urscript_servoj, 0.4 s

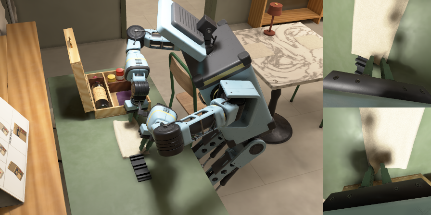R joints 124 17 -113 112 -102 76 169, 437 -61 25, 17 -12 -98, 94 31 12, 20. L joints 123 36 -118 135 54 -79 25, 404 152 27, 37 6 -93, -92 -14 -38, 20. Torso joints 389. Base. Camera 546 1307 1192, -14 -77 -62, -99 16 3
servoj([2.1715, 0.2948, -1.9704, 1.9520, -1.7749, 1.3273, 2.9548]) # right
rq_move(209) # right
servoj([2.1549, 0.6278, -2.0529, 2.3600, 0.9408, -1.3710, 0.4427]) # left
rq_move(209) # left
set_torso([0.389])
set_base([0.000, 0.000, 0.0000])

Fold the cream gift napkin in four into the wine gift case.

servoj([2.2044, 0.3116, -1.9417, 2.0043, -1.7436, 1.3570, 2.9740]) # right
rq_move(195) # right
servoj([2.1874, 0.6369, -2.0168, 2.4128, 0.9907, -1.4010, 0.4596]) # left
rq_move(198) # left
set_base([0.000, 0.000, -0.0001])
